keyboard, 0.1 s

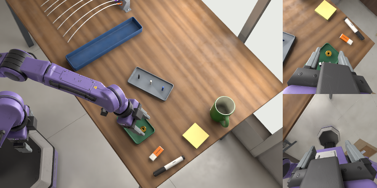R -302 1016 298, 0 100 0, 4 0 -100, 94. L 62 1208 392, 54 83 -17, -30 0 -95, 58. Camera 1283, 4 92 39, 100 -5 0

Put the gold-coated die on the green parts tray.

L> r14 z26
